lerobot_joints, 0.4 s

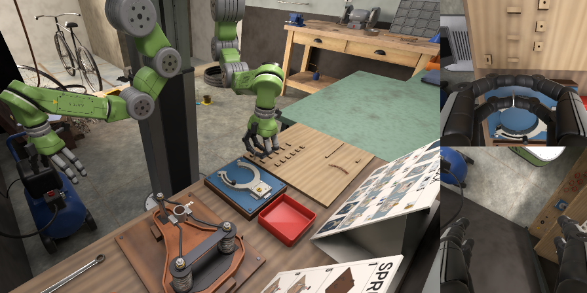R joints 92 -29 61 85 112 158 -10, 69 -525 845, 0 0 -100, 87 50 0, 126, tips 18 -74 147, 18 74 147, -18 74 147, -18 -74 147. L joints -29 -9 66 55 120 148 -32, 454 -9 868, -1 1 -100, 100 -2 -1, 0, tips 19 8 130, 18 -5 130, -18 -7 131, -18 7 130. Torso joints 679. Base. Camera 838 -564 1365, -59 57 -58, 69 72 1
{"right_j1.pos": 92.0, "right_j2.pos": -29.0, "right_j3.pos": 60.7, "right_j4.pos": 84.5, "right_j5.pos": 111.5, "right_j6.pos": 157.5, "right_j7.pos": -10.4, "right_grip.pos": 100, "right_thumb_x.pos": 18.4, "right_thumb_y.pos": -73.8, "right_thumb_z.pos": 146.7, "right_index_x.pos": 18.4, "right_index_y.pos": 73.7, "right_index_z.pos": 146.7, "right_middle_x.pos": -18.4, "right_middle_y.pos": 73.7, "right_middle_z.pos": 146.7, "right_ring_x.pos": -18.4, "right_ring_y.pos": -73.7, "right_ring_z.pos": 146.7, "left_j1.pos": -29.0, "left_j2.pos": -9.5, "left_j3.pos": 66.4, "left_j4.pos": 55.2, "left_j5.pos": 119.7, "left_j6.pos": 147.9, "left_j7.pos": -32.1, "left_grip.pos": 0, "left_thumb_x.pos": 18.7, "left_thumb_y.pos": 8.0, "left_thumb_z.pos": 129.7, "left_index_x.pos": 18.4, "left_index_y.pos": -5.2, "left_index_z.pos": 129.7, "left_middle_x.pos": -18.4, "left_middle_y.pos": -7.1, "left_middle_z.pos": 130.5, "left_ring_x.pos": -18.4, "left_ring_y.pos": 7.3, "left_ring_z.pos": 130.5, "t1.pos": 679.2, "forward.pos": 0.0, "left.pos": 0.0, "turn_left.pos": 0.0}

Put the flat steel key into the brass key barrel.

{"right_j1.pos": 92.0, "right_j2.pos": -28.7, "right_j3.pos": 60.1, "right_j4.pos": 85.0, "right_j5.pos": 111.0, "right_j6.pos": 158.1, "right_j7.pos": -11.0, "right_grip.pos": 100, "right_thumb_x.pos": 18.4, "right_thumb_y.pos": -73.8, "right_thumb_z.pos": 146.7, "right_index_x.pos": 18.4, "right_index_y.pos": 73.6, "right_index_z.pos": 146.7, "right_middle_x.pos": -18.4, "right_middle_y.pos": 73.6, "right_middle_z.pos": 146.7, "right_ring_x.pos": -18.4, "right_ring_y.pos": -73.6, "right_ring_z.pos": 146.7, "left_j1.pos": -31.7, "left_j2.pos": 15.8, "left_j3.pos": 51.7, "left_j4.pos": 41.1, "left_j5.pos": 126.5, "left_j6.pos": 139.2, "left_j7.pos": -22.5, "left_grip.pos": 0, "left_thumb_x.pos": 17.9, "left_thumb_y.pos": 7.1, "left_thumb_z.pos": 129.7, "left_index_x.pos": 18.4, "left_index_y.pos": -3.1, "left_index_z.pos": 128.2, "left_middle_x.pos": -18.4, "left_middle_y.pos": -3.6, "left_middle_z.pos": 128.5, "left_ring_x.pos": -18.4, "left_ring_y.pos": 3.5, "left_ring_z.pos": 128.3, "t1.pos": 679.4, "forward.pos": 0.0, "left.pos": 0.1, "turn_left.pos": 0.0}
